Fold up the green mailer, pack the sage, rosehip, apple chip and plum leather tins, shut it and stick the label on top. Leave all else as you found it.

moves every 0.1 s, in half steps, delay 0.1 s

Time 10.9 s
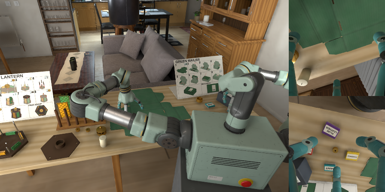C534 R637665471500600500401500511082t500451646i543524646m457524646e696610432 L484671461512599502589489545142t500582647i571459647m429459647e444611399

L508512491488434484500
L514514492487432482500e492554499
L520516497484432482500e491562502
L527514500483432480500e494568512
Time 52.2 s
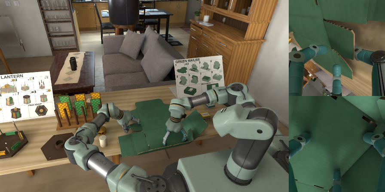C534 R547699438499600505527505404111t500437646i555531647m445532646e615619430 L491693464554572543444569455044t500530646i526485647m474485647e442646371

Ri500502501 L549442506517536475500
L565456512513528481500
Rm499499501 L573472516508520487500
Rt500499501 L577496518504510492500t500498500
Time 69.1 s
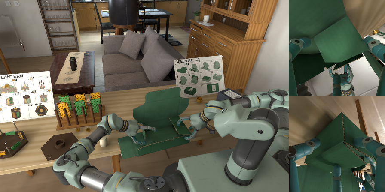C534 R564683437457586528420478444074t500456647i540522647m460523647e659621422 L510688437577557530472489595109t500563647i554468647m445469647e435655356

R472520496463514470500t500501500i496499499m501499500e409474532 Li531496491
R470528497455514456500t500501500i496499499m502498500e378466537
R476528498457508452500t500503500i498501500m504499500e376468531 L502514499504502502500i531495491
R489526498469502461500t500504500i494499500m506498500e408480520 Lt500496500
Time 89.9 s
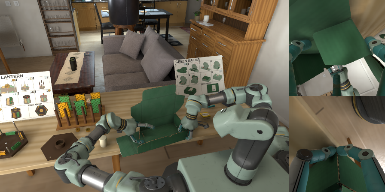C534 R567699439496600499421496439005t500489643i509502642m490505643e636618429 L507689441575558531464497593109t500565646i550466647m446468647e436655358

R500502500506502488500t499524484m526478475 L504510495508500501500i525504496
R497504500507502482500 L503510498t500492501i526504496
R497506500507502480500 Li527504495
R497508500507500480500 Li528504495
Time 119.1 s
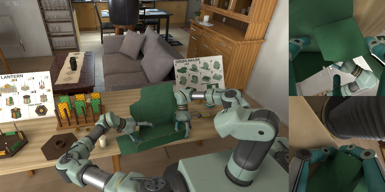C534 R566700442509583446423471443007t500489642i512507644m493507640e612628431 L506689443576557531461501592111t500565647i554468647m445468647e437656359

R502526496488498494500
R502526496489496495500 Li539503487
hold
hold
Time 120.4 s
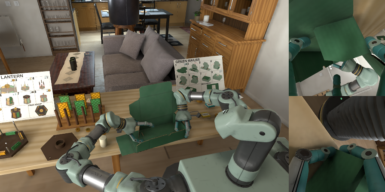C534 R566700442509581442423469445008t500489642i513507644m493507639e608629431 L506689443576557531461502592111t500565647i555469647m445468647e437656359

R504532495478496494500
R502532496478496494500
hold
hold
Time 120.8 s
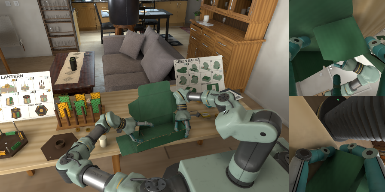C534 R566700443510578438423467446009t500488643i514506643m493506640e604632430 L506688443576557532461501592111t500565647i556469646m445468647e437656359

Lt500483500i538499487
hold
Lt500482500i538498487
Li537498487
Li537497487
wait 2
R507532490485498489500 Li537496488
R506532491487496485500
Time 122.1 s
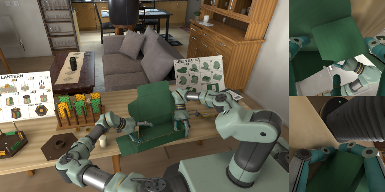C534 R566700444513579440423470444009t500489643i515503643m493508640e601631429 L506688443576557532461501592111t500563646i556469646m445468647e437656359

R504532485492488476500e445538486 Li535496488
R503532483493488473500
R501532482493486473500t500506496m508491496
R501532482494486472500i479495491 Lt500485500i534497489
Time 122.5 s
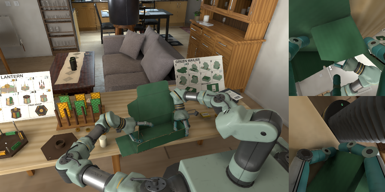C534 R566700444518579442422475443010t500490642i517502643m492510640e599632429 L506688443575557532460501592111t500562647i557468646m445468647e437655359

R502532479
R502532479492486476500 Li533498490
Lt500486501
Li532498490
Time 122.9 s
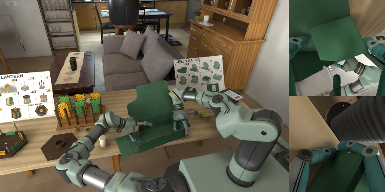C534 R566700445520579443421479443010t500491641i518500642m492511640e597632428 L505688443575557532460500592111t500562647i557467646m445468647e436655358

R502532476490484480500 Lt500487500i532499490
hold
Lt500487500i531499491
Lt500488501
hold
Rt500503498i480499493m506490497 Li530499492
R502534479488484484500t500501499i482500495m504491498
R500534480485484489500t500501500i484501496m502492499 Li530500492
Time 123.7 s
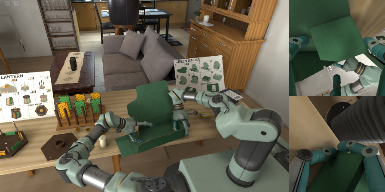C534 R566700445521579443421479443010t500491641i518500642m492511640e597632428 L505688443575557532460500592111t500563647i557468646m445468647e436655358

R498536484482484493500t500499500i485501497m501493500 Lt500488500
R499538486482484493500t500499500i485502497m500494501 Lt500488500i529499491
R500538483483486490500i486501497 L507520500504506502500
Ri486501497m499496501 Li529499492
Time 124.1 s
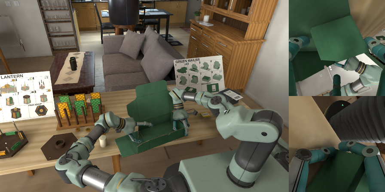C534 R565700446518579442423474441012t500489642i519501643m493509640e595634428 L505688442575557533460500592111t500563647i556468647m445468647e436655358

Rt500501500i485501497 Li529499492
R499504506499500498500 L499504506499500498500
hold
L501504504500502500500i528499492
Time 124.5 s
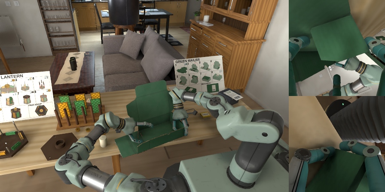C534 R564700447516580442424473441013t500488643i519503644m493508641e595634428 L505688442575557533459500591112t500564646i557469647m445468647e436655358

Ri490499497 Lt500490501
R506506488495498494500i489499497 Lt500492501i524500493
R505506489t500501500 Lt500492501i523500493
Ri492500498 L506508495t500492501i522500494
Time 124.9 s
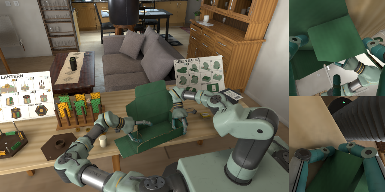C534 R564699448516580442424473441010t500487643i514503644m490508642e596633428 L504688444575557533458503591112t500561647i560468646m445468647e436655358

Lt500493500i521500494
R506508491502498499500t500503498i491499497m503497498 L506510495i520500494
R506506491510496503500m504497498 L506516495t500493500i519500494
R506506488520496507500 L506518495t500494501i519500495
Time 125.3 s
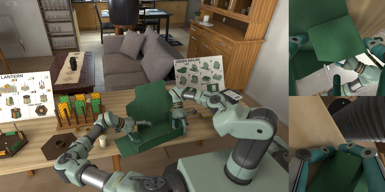C534 R564699448516580442424473441010t500487643i514503644m490508642e596633428 L504688443575557533458502591112t500561647i559468646m445468647e436655358

R506504488527496510500m504496498 L506518495i518500496
R505502489529496513500
R504500492529494513500 Lt500495500i518500496
R502500493531494515500 Lt500496500i517500496
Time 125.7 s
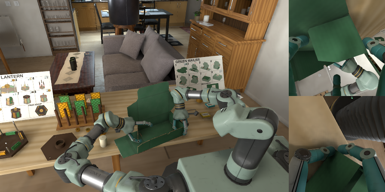C534 R564700447513588454427477435009t500488643i512503643m490507642e608627431 L504688443575557533459502591111t500561647i558468646m445468647e436655358

R502500493532494514500i495498497 Li517500497
R504500495531494515500i495498498 Lt500496500
R504498495531494515500i496498498 Lt500496500i516500497
R502498496531494515500t499503499 Lt500497500
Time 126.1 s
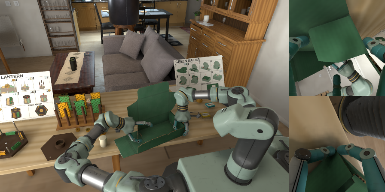C534 R564700447506596474432485429008t500487643i511503643m490507642e622623431 L504688443575558532460501592111t500562647i557468646m445468647e436655358

R502498496531494515500t499504499i496497499m506496498
R502496496527496513500t499502500i499499500m502498499 Li516500498
R502496496517498510500t499502500i500499501m501499500 Li515500498
R500498497t499503499i499499500m503498499
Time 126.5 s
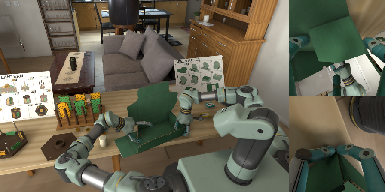C534 R564700447500599489434492425008t500487643i511502643m490507643e628622430 L504688443575558532460501592111t500562647i557468646m445468647e436655358

Rt499504499 Lt500497501
Rt499504499 Li515500498
Rt499505498i497498499m504497498 Lt500498500i514500498
Rt499506497i496497498m505496497
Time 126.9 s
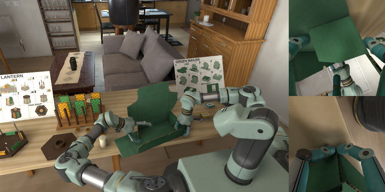C534 R564700447498600493435493425008t500487644i511502644m491507643e630622430 L504688443575558532460501592111t500563647i556468646m445468647e436655358

Rt499507497i495497498m506495497
Rt499507497i495497497m507495496
R500500497t499504498i497498499m504497498 L506514498i514500499
R504502492498498497500t500501500i499500500m500500499 L506518498
R506502488496498495500t500499500i501501500m499501500 L506520498
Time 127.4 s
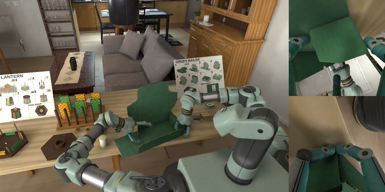C534 R564700447498600493435493425007t500488644i511501644m491507643e630622430 L504688443575558532460501592111t500563646i556468646m445468647e436655358

Rt500497500i503502500m498502500 Li514500499
R504502492498500497500t500496499i504502500m497502500 L507520500i515500498
Rt500494500i507505501m494504501
Rt500493501i507507502m491505503
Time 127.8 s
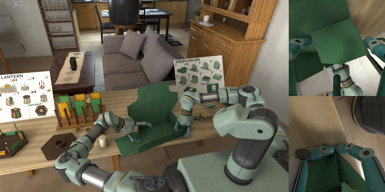C534 R565700445500600491435493424013t500484644i514503644m488507642e629622430 L504689443575559531461502592109t500563646i553468647m445468647e436655358

R503500500t500493502i506507502m489507504 Lt500497501
R501498502t500493503m488507505 Li518500497
R499490506t500494503i502503501m487507505
R498482507503500500500t500495502m488507505 Li519500497
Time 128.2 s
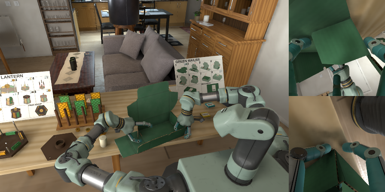C534 R565700445500600491435493424027t500478646i520510646m483511644e629622430 L504689443575559531460502592109t500564647i553468647m445468647e436655358

R497474510503502500500t500498501m489505504
R497470510504502502500t500501499i501501500m497501501 Li520500497
R497468510t500502499m505497498 Lt500498500
R498474507503502500500t500502499m507496498
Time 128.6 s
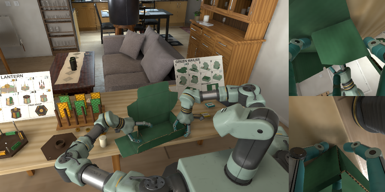C534 R564696446500600492434494425039t500474647i521511646m471517649e629619430 L504689443575558531460502592109t500563647i553468647m445468647e436655358

R500482503m506497499 Li521500497
hold
hold
R503498500t500505500i496498500m505497499 Li522500497
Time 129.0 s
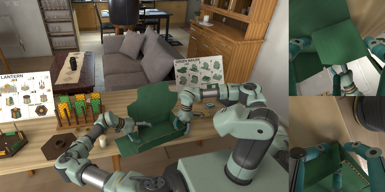C534 R564693447500600493434495425034t500475646i521512646m478513647e629617430 L504689443575558531460502592110t500564647i553468647m445468647e436655358

Rm505497499
Rt500505500i496498500m505497499 Li523501496
Rt500505500i496498500m504497500
Rt500505500i500501500m504498500
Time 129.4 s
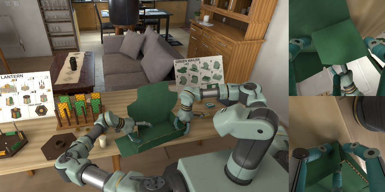C534 R564693447500600493434495425025t500480646i518510647m483510646e629617430 L504689443575558531460502592110t500564647i553468647m445468647e436655358

Rt500505500m504498500 Li523500496
Rt500505500m504498500 Li524500496
Rt500500499m504498500
Rt500499500m504498500
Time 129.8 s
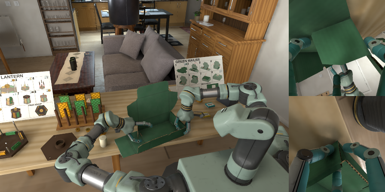C534 R564693447500600494434495425018t500486647i519511647m488507646e629617430 L504689443575558531460502592110t500564647i553468647m445468647e436655359

Ri500499500m504497500 Lt500497500i525500495
Rt500501500i498498499m502499499
Rt500505497i494496497m505497496
Rt500508496i489494495m509495494
Rt500509496i489494495m510494494 Li526500495
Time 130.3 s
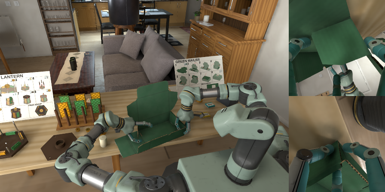C534 R564693447500600493434495425016t500485646i518510646m490506646e629617430 L504689443575558531460502592110t500564647i554468647m445468647e436655359

Ri491495496m508494495
Ri494496497m508494495
hold
Rm508493495 Li527500494
Rt500508496
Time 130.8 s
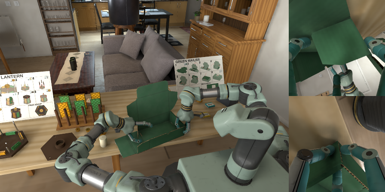C534 R564693447500600494434495425010t500487646i514508645m492506645e629617430 L504689443575558531460502592111t500564646i554468647m445468647e436655359

Lt500496500
Rm508492494
Li527500494
hold
hold
Lt500496501i528500494
hold
Rm507491495
Lt500495501
hold
Li528500493
Rt499509495 Li529500493
Lt500495500
hold
hold
R504500502
Rt499509496i496496498m508490494
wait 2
R504502502t499510495 Li529500493
R504504502
R504508502
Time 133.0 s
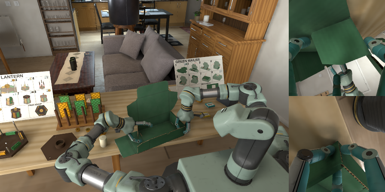C534 R564693448500600493434495425010t500487645i514509645m492506645e629617430 L504689443575558531460503592110t500564647i554468647m445468647e436655359

R504510502t499509495i497496498m506490494 Li530500493
R503512500t499508496 Li530499493
R503514500
R503518500
R503520500
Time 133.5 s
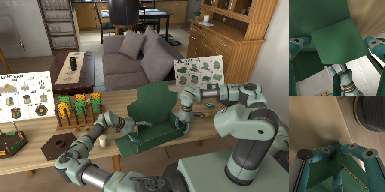C534 R564694448500600494434495425010t500488645i514508645m492506644e629618430 L504689443575558531460503592110t500564647i555469647m445468647e436655359

R503522500
R503524500t500506498i491495496m509493496 Li530499492
R503526500
R503528500 Li530498492
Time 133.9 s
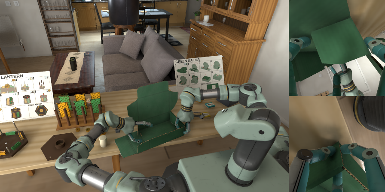C534 R564695448500600494434495425009t500488645i514508644m493507644e629619430 L504689443575558531460503592110t500564647i555469647m445468647e436655359

R503522500
R503524500
hold
hold
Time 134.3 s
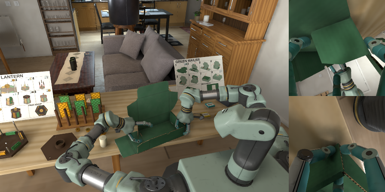C534 R564696448500600494434495425008t500488645i514507644m495508644e629620430 L504689443575558531460503592110t500564647i555469647m445468647e436655359

hold
Rt500505498i494497498m504494497
Rt500502499i498499499m501498499
Rt500499500i501500500m499500500
Rt500498500i501501500m498500500 Lt500496500i530497492
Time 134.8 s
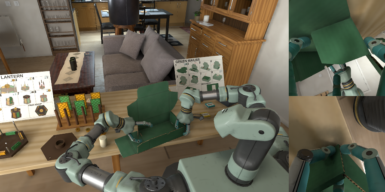C534 R564697448500600494434495425010t500488645i515507644m496509644e629620430 L504689443575558531460503592110t500564647i555469647m445468647e436655359

hold
R501500502
hold
R501496504
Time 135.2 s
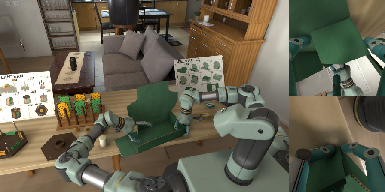C534 R564699448500600493434495425014t500486645i517509645m494510644e629621430 L504689443575558531460503592110t500563646i555468646m445468647e436655359

R501496504i498499499
R499496506i497499499
R499496506m500498500 Li531497492
hold
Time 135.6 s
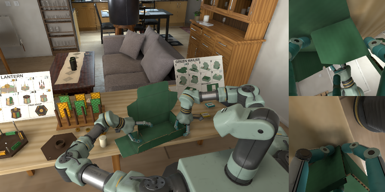C534 R564698448500600493434495425014t500486645i518509645m494510644e628621430 L504689443575558531460503592110t500564646i555468647m445468647e436655359

Ri496498498m500497500 Lt500496501
R501496502
Ri495498498
hold
Ri494498498
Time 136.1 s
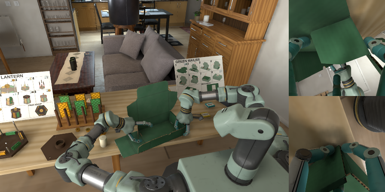C534 R564698449500600493434495425014t500486645i518508645m494510644e628621430 L504689443575558532460503591111t500564647i555468647m445468647e436655359

Ri494498497m500497499
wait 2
Ri494499497
R501498502497500500500 Lt500496500
R500498503489500495500
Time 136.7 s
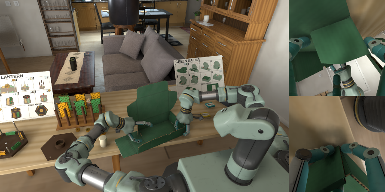C534 R564698449500600493434495425013t500486645i517508644m494509644e628621430 L504689443575558532460502591111t500564647i555468647m445468647e436655358

R499498506481500491500i494499498
R499498506477500489500
R500498507477500489500
R499498506477500489500i493498497
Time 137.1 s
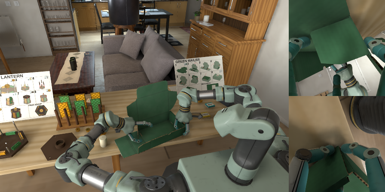C534 R564698449504599485433491426013t500486645i517508645m494509644e624621431 L504689443575558532460503591111t500564647i555468647m445468647e436655358

R499498506476500488500
R499498506476500488500m501498500
R499498506480500490500
hold
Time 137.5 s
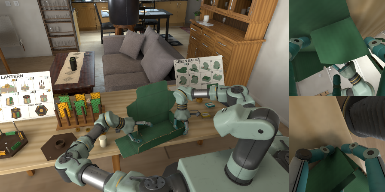C534 R564698449511595470433485428013t500486645i516508645m493509644e614623431 L504689443575558532459502591111t500564646i555468647m445468647e436655358

hold
Rm501499499
Rt500501502i501502501m494498502 Li531497491
Ri503503502
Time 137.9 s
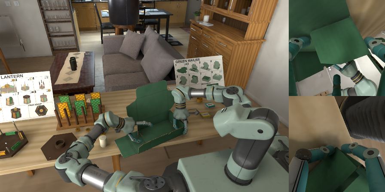C534 R564698450513593467432484428013t500486645i516508645m493509644e612623431 L504689443575558532459502591111t500564646i555468647m445468647e436655358

Rt500503501 Lt500495501
hold
Rt500504497i495497498m505496497
Rt500508496i490494496m511493494
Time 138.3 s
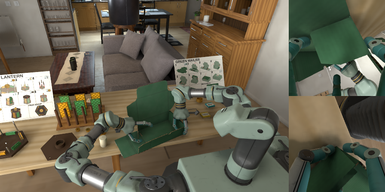C534 R564698450513593467432484428017t500487647i519511646m488508647e612623431 L504689443575558532460502591111t500564647i555468646m445468647e436655358

Rt500510494i487492493m514491491
Rt500507497i492496497m508495496
Rm507496496
Ri494497497
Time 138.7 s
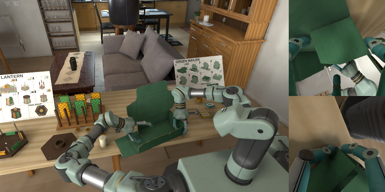C534 R564698450513593467432484428011t500488646i516509645m491507645e612623431 L504689443575558532459502591111t500564647i555468646m445468647e436655358

hold
Lt500494500
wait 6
Rt500503498i497498498m503497498
Rt500501500i499500500m501500500
Rt500498500i501501500m499501500
Rt500497500i502501500m498501500
Rt500496500i503502500m496502500
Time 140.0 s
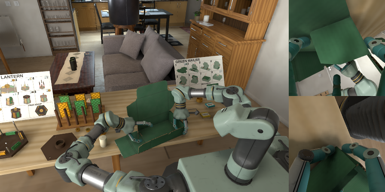C534 R564698450513593467432484428014t500487647i517510646m491508646e612623431 L504689443575558532460502591111t500564646i555468646m445468647e436655358

Rt500490500i507504500m491504500
Rt500492500m489503500
Ri504502501m489502500
Rt500498500i499500501m492500501
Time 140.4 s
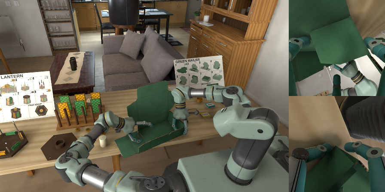C534 R564698450513593467432484428031t500478646i523513646m483513646e612623431 L504689443575558532460502591111t500564646i555468646m445468647e436655358

Ri497498501m494499501 Lt500495501
hold
Ri498499500m496498501
Rm497498501
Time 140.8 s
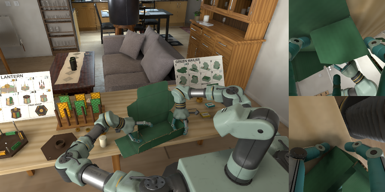C534 R564698450513593467432483428034t500476647i522512647m477514646e612623431 L504689443575558532460502591111t500564647i555468646m445468647e436655359

hold
R501492502m498498501
R501478504500498500500
R499466508m499497501
R498458511500496500500 Li531496491
R500464510m502497500
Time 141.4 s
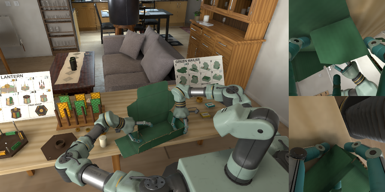C534 R563695450513593467433483428035t500476647i521512647m475513647e611621430 L504689443575558532460502591111t500563647i555468646m445468647e436655358

R500476507m503497499
Rm504497499
Ri496498498m504497498
Rt500505500i497498499m504499499 Lt500495500
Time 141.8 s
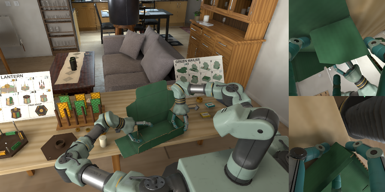C534 R563691451513593467434483427037t500476647i524514648m476512648e610619430 L504689443575558532459502591111t500563647i555468646m445468647e436655358

Rm503500499
Rt500505500
R503496500t500505500
Rt500505500
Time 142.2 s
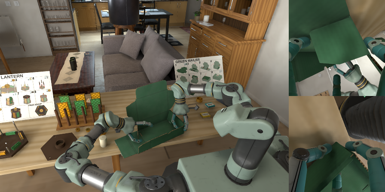C534 R563691452513593467434483427033t500481647i524514648m477514648e610619430 L504689443575558532459502591110t500563647i555468646m445468647e436655358

Rt500505500
Rt500505500
Rt500505500 Lt500496501
Rt500505500
